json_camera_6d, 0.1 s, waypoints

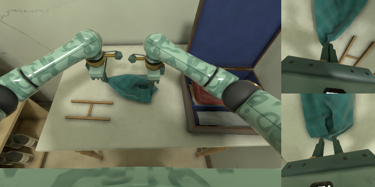R 48 -47 622, -1 52 85, 1 -85 52, 26. L -165 -69 619, 0 45 90, -1 90 -45, 2. Base. Head 0 58. Camera 567, 0 -53 -85
{"right": {"position": [0.048, -0.047, 0.622], "rotation": [-1.000, -0.013, -0.002, 0.010, -0.852, 0.524], "gripper": 0.026}, "left": {"position": [-0.165, -0.069, 0.619], "rotation": [1.000, 0.011, -0.004, -0.012, 0.895, -0.446], "gripper": 0.002}, "base": [0.000, 0.000, 0.000], "head": [0.001, 1.013]}

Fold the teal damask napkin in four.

{"right": {"position": [0.033, -0.039, 0.627], "rotation": [-1.000, -0.009, 0.005, 0.010, -0.847, 0.532], "gripper": 0.026}, "left": {"position": [-0.165, -0.069, 0.619], "rotation": [1.000, 0.011, -0.005, -0.012, 0.895, -0.446], "gripper": 0.004}, "base": [0.000, 0.000, 0.001], "head": [0.009, 1.012]}
